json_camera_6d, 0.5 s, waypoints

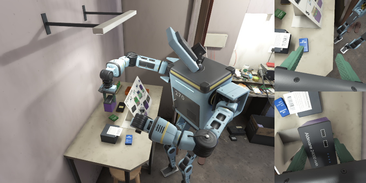R -205 64 1210, 1 84 54, -98 -11 19, 59. L 25 227 1006, 7 36 93, 93 32 -19, 76. Base. Camera 973, -1 -84 -55
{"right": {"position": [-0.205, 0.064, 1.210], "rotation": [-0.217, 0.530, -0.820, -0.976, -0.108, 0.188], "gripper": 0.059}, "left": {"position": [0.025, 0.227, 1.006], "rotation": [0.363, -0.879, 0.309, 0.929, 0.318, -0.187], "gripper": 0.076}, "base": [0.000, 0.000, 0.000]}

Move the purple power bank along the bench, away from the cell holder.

{"right": {"position": [-0.106, 0.193, 1.111], "rotation": [-0.008, 0.537, -0.844, -1.000, 0.007, 0.013], "gripper": 0.050}, "left": {"position": [0.027, 0.370, 1.029], "rotation": [-0.035, -0.999, -0.007, 0.992, -0.036, 0.118], "gripper": 0.076}, "base": [0.000, 0.000, 0.000]}
